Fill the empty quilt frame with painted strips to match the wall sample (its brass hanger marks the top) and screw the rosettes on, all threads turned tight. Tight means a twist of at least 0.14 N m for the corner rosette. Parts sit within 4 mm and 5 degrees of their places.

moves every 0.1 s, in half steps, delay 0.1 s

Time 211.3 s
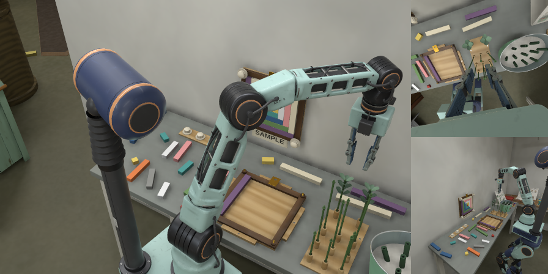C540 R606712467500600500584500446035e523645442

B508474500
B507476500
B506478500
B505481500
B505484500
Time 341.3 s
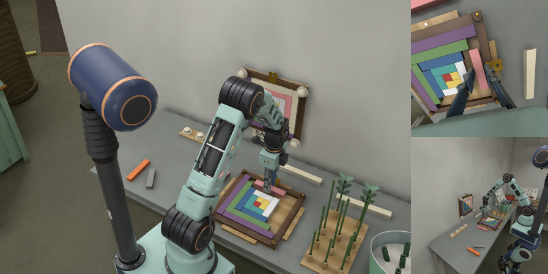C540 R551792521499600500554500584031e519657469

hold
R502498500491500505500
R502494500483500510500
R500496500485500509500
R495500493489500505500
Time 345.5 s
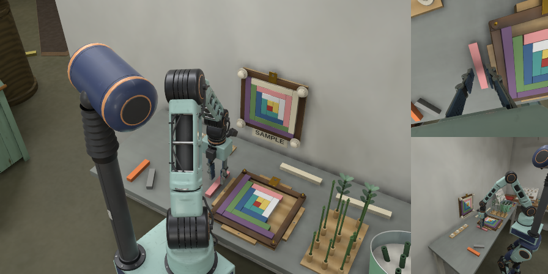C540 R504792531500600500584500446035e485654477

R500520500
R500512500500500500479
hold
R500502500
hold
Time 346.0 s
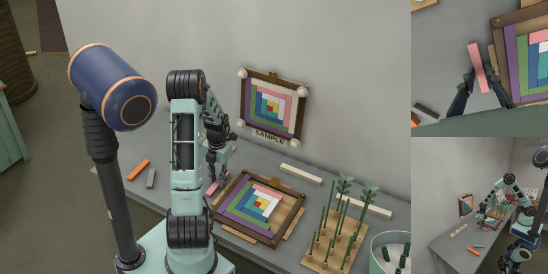C540 R504795531500600500584500446024e485655479

hold
hold
R500498500
R500482500
R504460496
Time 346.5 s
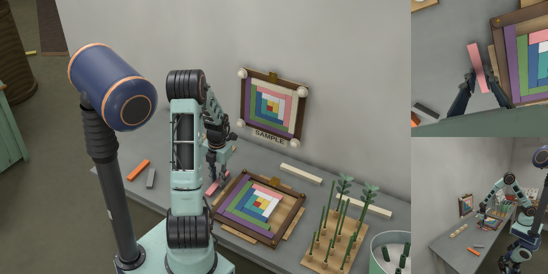C540 R504793531500600500584500446023e485655478

R520436486
R541424472
R569442455
R588472440
R597494435
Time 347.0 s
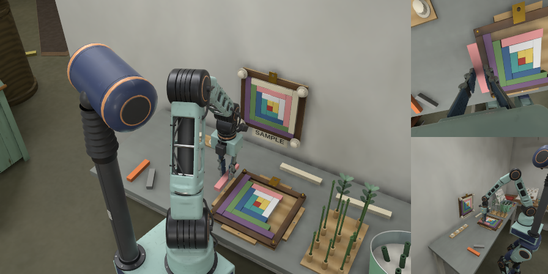C540 R518779521500600501584501446023e490646465

R595498435
R595500435
R597500435
R597502437
R595504437498500500500
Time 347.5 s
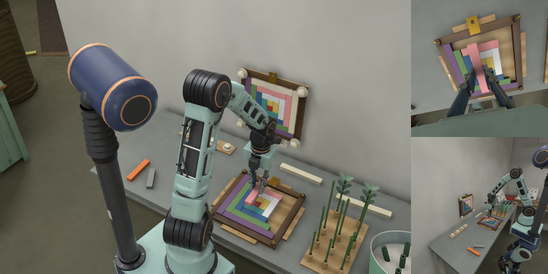C540 R544779503499600501584501446023e501645459

R586512442
R577522449e539514510
R547528469e529516515
R519526488e517512514
R504516496
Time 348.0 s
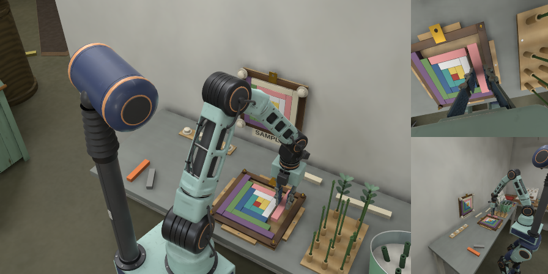C540 R560784492499600500584501446023e510649461

R500506500
hold
hold
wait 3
R500508500
R500518498
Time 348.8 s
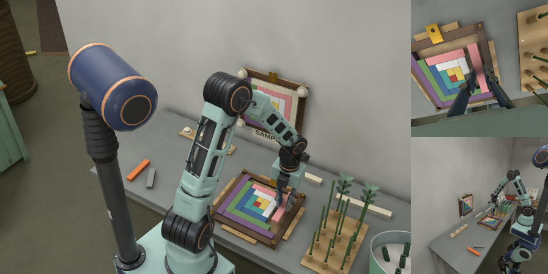C540 R560786492500600500584500446023e511649462

R500524498
R500524500502500500500
R498520498
R498514498
R498508498
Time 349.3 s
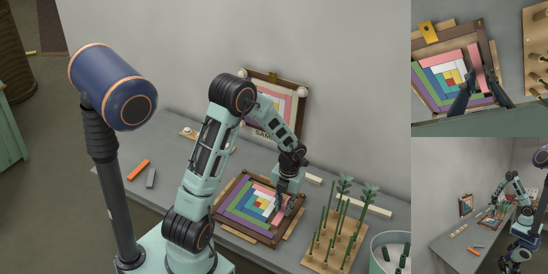C540 R560791492500600501584501446023e514651464

R498506500500500500510
R500502500500500500508
hold
hold
R500500500500500502500
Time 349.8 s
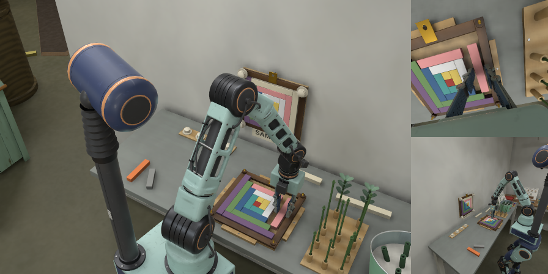C540 R560792492500600501584501446031e514652464

R500498498507500513500
R502494498512500521500
R502494498514500520500
R494496503511500515500
R483498510
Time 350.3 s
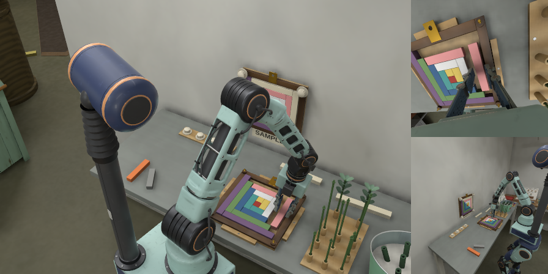C540 R560791492486599509583517447031e522652459

R478500516
R479500514
R485500507
R494500499
R502496496
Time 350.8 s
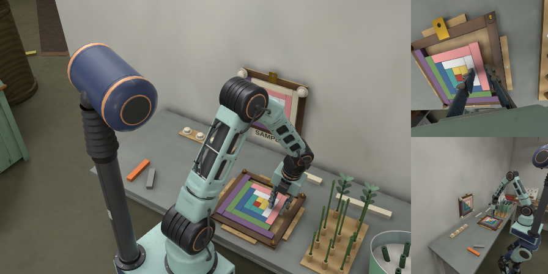C540 R555791494485598510583518447031e520652459

R504486496
R504478498
R502484500
R500494500
hold
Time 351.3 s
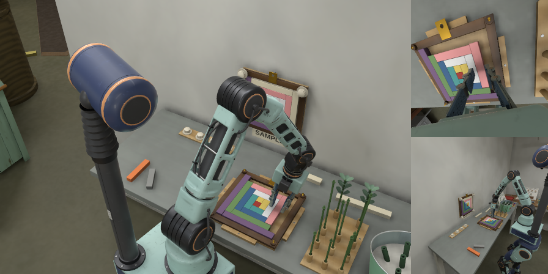C540 R556787494485598510583518447031e519650458

hold
R502484504500500500504
R509468513500504500500
R526468543498526498500
R541478572496550496500
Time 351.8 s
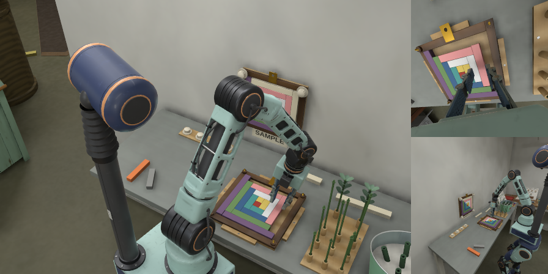C540 R559782498486598511578517440035e517650458

R544490581494564495500
R541496572494570495500
R540500566494572495500
R538500564492574495500
R536500564492574495500e480540564
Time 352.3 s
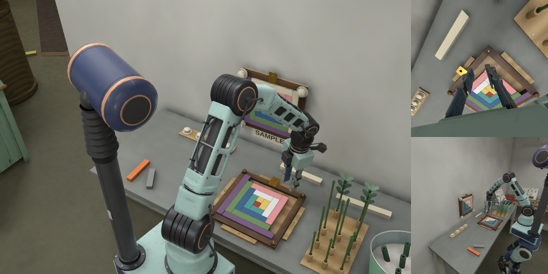C540 R570781517497600509526510404035e514657473

R536500564492574497500e483548567
R538502564492572499500e494556564
R539504568494572499500e504564561
R539514568494568499500e512574558
R538522564496560502500e523580551
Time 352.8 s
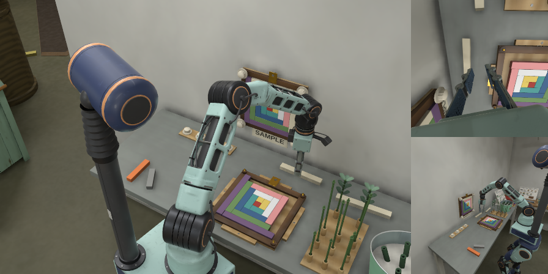C540 R580782536501600501460501408035e514674490

R526528543498538502500e521560532
R512526517500516500500
R504514504502506498500
R500506500
hold
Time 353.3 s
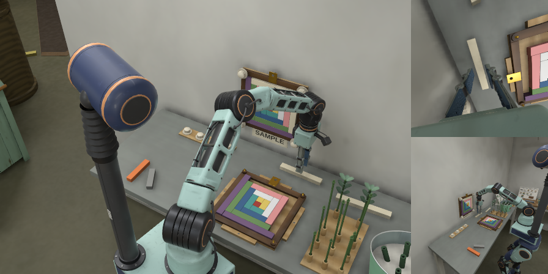C540 R584787541500600500444500417035e517683495

hold
R500500500
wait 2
R500514500
R500526502498498500500
R500530502
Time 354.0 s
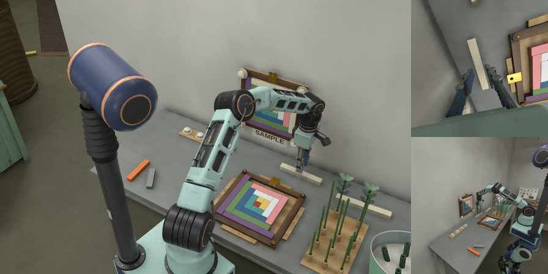C540 R584789541500600500444500417035e517685496

R500528502
R500520500
R500512500
hold
R500502500
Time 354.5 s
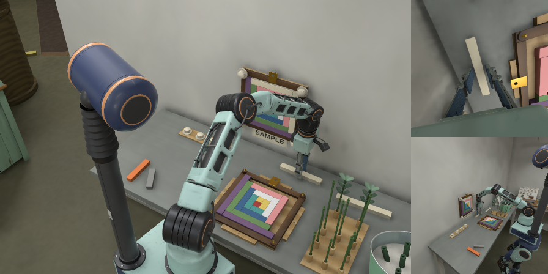C540 R584795542500600499445500417035e518687497

R500500500500500500479
hold
hold
hold
hold
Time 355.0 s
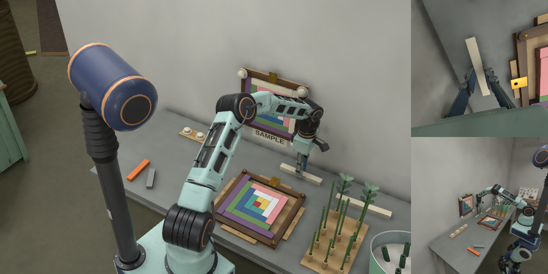C540 R583795542500600499445499417023e518687497

hold
R500498500
R500482500
R498462500
R489434493
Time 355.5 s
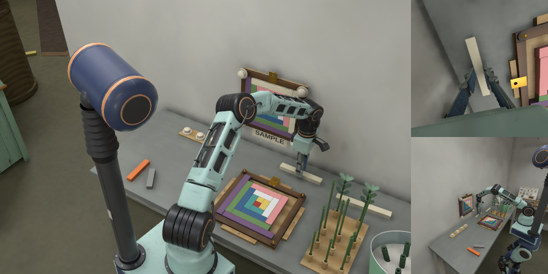C540 R584792542500600500445500417023e517685496

R474422481
R447440465
R423472450500498502500
R411494443
R411502441498498502500
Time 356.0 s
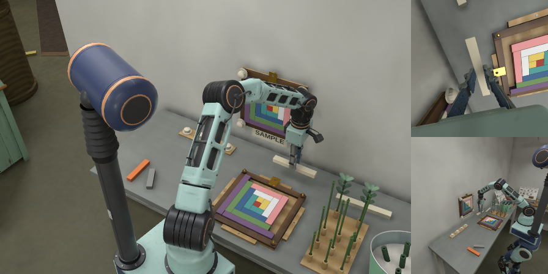C540 R570779533500600501445501416023e504666487

R419512446
R434522455
R461528472e480494496
R485528490
R498518500
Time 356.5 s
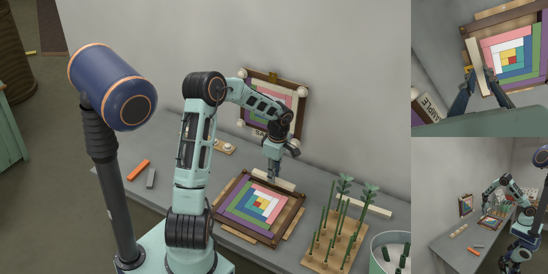C540 R554783522500600500446500416023e496660483

hold
hold
R500500500
hold
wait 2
R498508500502500500500
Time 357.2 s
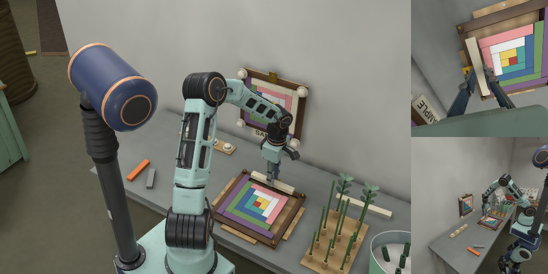C540 R554785522500600500446500416023e496660483

R496518500
R496520500
R498514502
R492508499
R484502496
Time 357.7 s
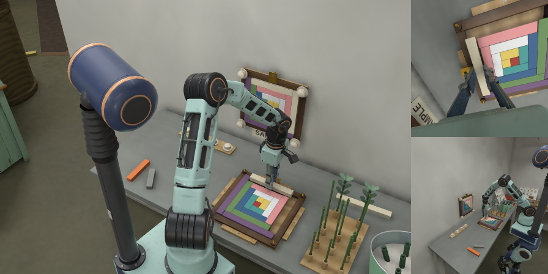C540 R553789522500600500446500416023e497661484

R490500497
R500500500
R504506500500500500500
R502508500
R500506500
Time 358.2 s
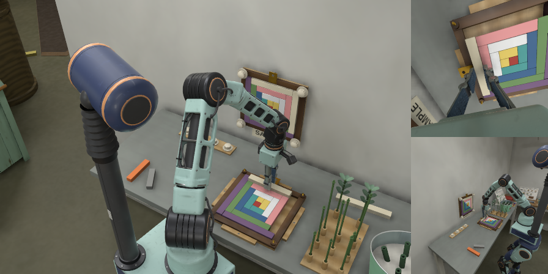C540 R552790522500600501446500416023e497661484

R500504500
hold
hold
hold
R500500500500500500512
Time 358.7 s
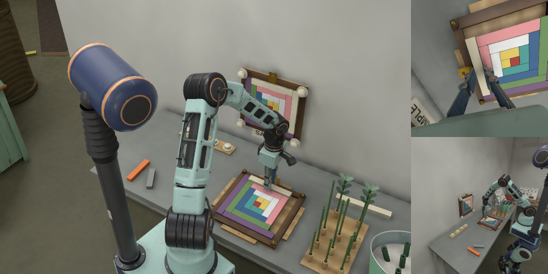C540 R552791522500600501446501416023e497662485

hold
hold
hold
R500492500
R500478500
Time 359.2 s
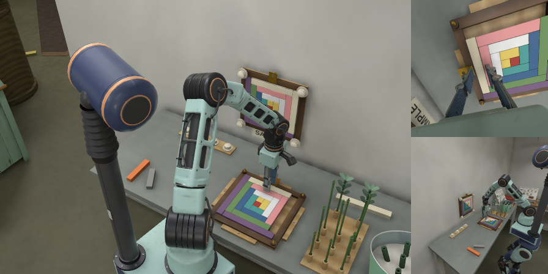C540 R552790522500600501446501416035e497661484

R504466500
R514460499
R545466494
R589478491500498500500
R620490490498496500500
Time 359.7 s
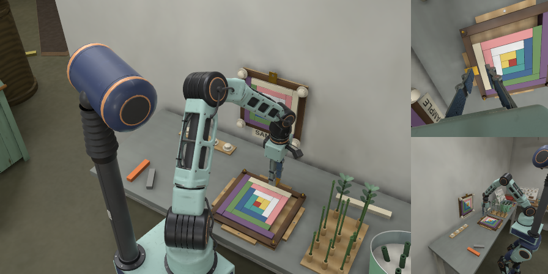C540 R562781521500600501446501416035e501660482

R628498489498496502500
R628500491500494500500
R629500495500494498500
R629500493500496498500
R626500484500496498500
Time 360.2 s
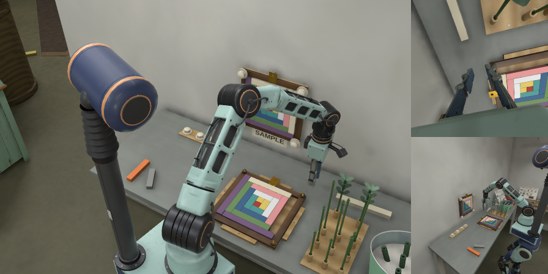C540 R597781518499600499451499413035e524675485

R622500466500496498500
R614500447
R605506436500498498500e571550469
R593516437e565552468
R569526453
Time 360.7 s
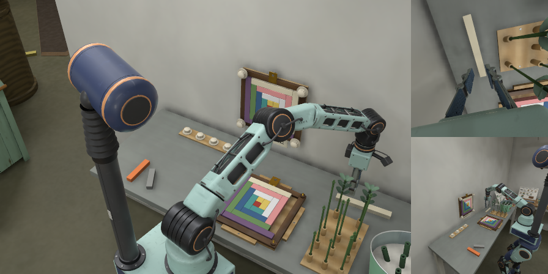C540 R626782504499600498453498412035e546690477

R537530474
R513524493
R502510500
hold
R500500500
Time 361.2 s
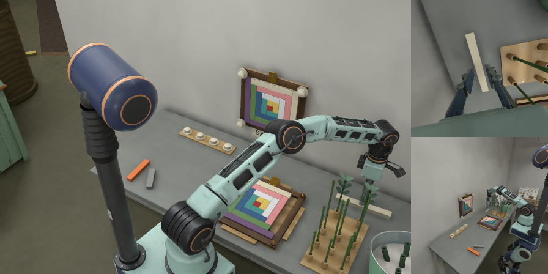C540 R631787500500600499453499412035e550695475

hold
hold
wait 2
R502514500
R504528502502502500500
R502534502
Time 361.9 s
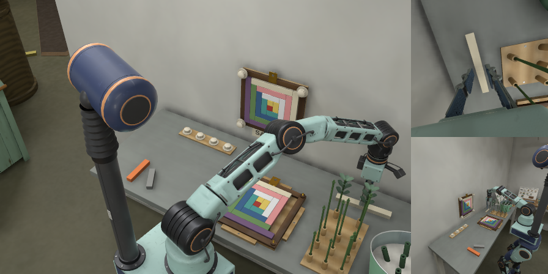C540 R632790501500600499452499412035e551697475

R502528500
R500520500
R500512500500500500479
R500506500
hold
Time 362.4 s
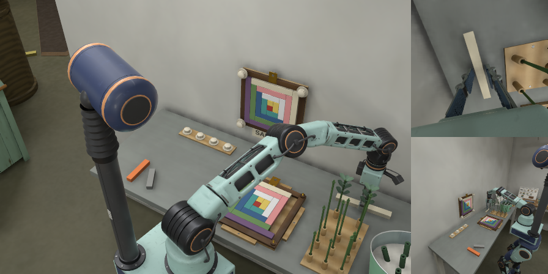C540 R632795501500600500452500412027e552699475

R500500500
hold
hold
R500496500
R500480500
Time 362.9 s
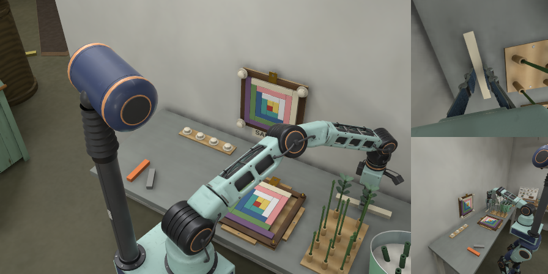C540 R632795501500600500452500412023e552699475

R496458502500498500500
R480434514500482500500
R461422532500466500500
R434440554500452500500
R415472564498442502500
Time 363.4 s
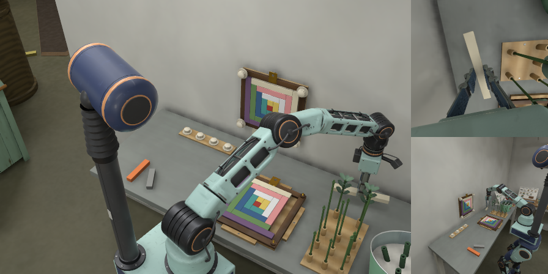C540 R624779508501600501474501404023e544686477

R400494556498436502500e431448525
R392498537500432502500
R389498501500430502500
R391498467500430502500
R395500445500430502500
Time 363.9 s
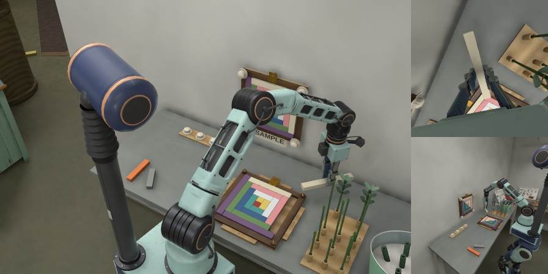C540 R595779513501600500537500407023e525667477

R398500436500432502500
R400502432498438502500
R402504432498444504500
R412512439498456504500
R425522450498472502500
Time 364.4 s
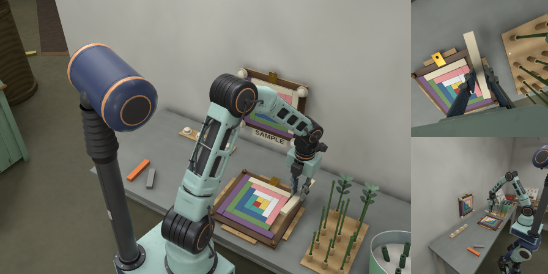C540 R569780496501600501580500440023e513650461

R453528469498486502500
R481528488
R496520498
hold
hold
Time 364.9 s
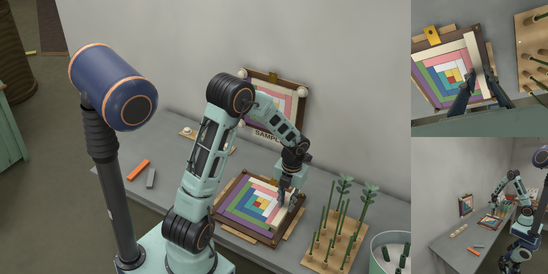C540 R562785492500600500584500446023e512649461

hold
hold
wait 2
R502508498
R502516498
R502518498
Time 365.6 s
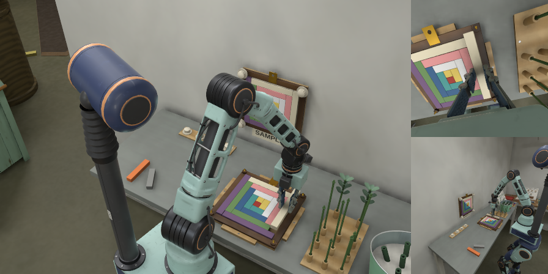C540 R562787491500600500584500445023e513650461

R498514500
R490508499
R484504496
R490500499
R502500502
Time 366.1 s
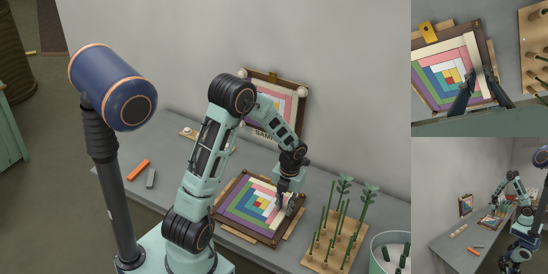C540 R560789491500600500584500445023e513650462

R506504503
R502508500
R500506500
R500504500
hold
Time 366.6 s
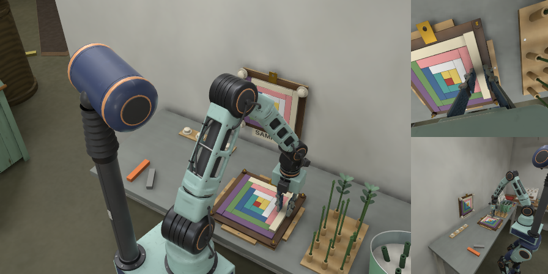C540 R561790491500600500584500445023e514651463

hold
hold
R500500500500500500512
hold
hold
hold
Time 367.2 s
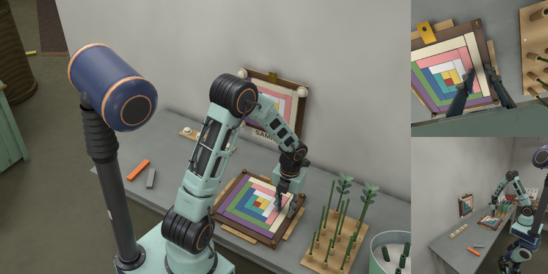C540 R561790491500600500584500445035e514651463

R500492500
R500476500
R500462500
R498456498e476482481
R500456498e476482481
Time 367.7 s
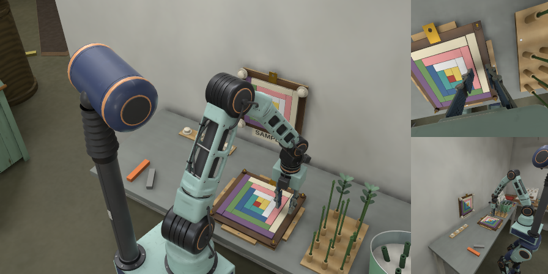C540 R561783491500600500584500445035e510648459

R500458500e480484482
R500470500500500500500
hold
hold
hold
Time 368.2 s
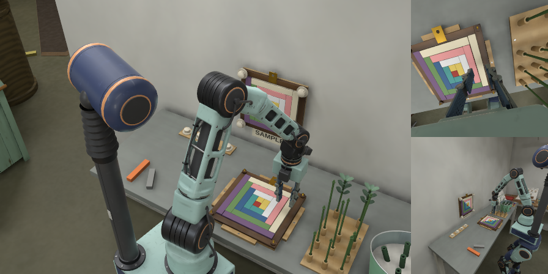C540 R561777491500600500584500445035e507645456

hold
B500502500
B498505500
B496511500
B495516500
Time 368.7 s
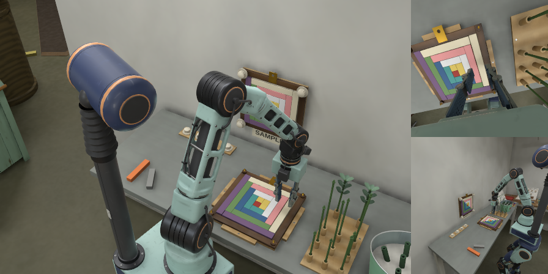C540 R559777492500600501584500446035e505645457

B494521500
B492526500
B490530500
B490532500
B490534500
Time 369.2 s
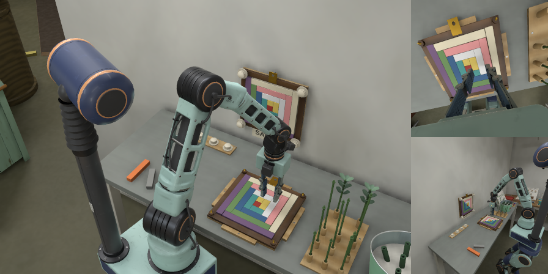C540 R545777499500600500584500446035e491645464

R502500500 B489536500
B488536500
B489535500
B490533500
B491530500
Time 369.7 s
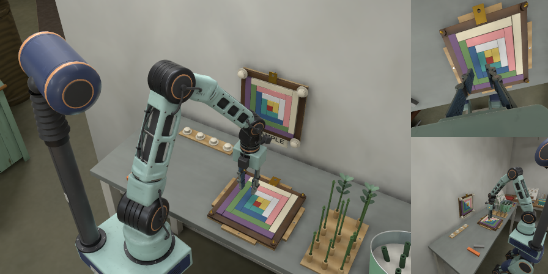C540 R527777508500600500584500446035e473645473

B491528500
B492523500
B494518500
B496513500
B498508500
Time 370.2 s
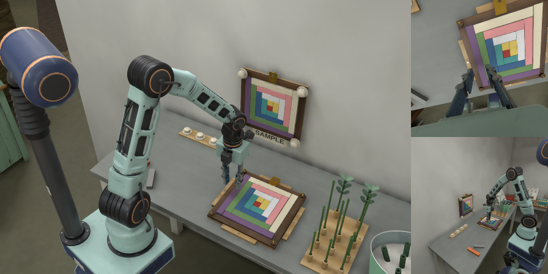C540 R516777513500600500584500446035e462645478

hold
hold
R500500520500488500509
R500500544500472500500
R501502574500446500500
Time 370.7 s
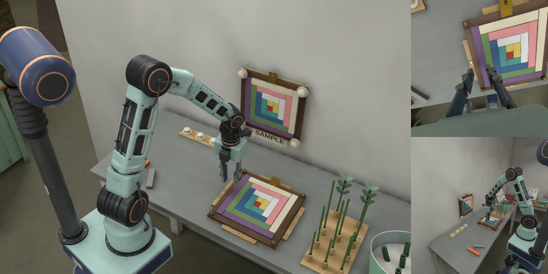C540 R515777518500600500589500454042e462646480

R501502595500424500500
R500502600500412500500
R501502595500408500500
R501502591500408500500
R499502588500408500500
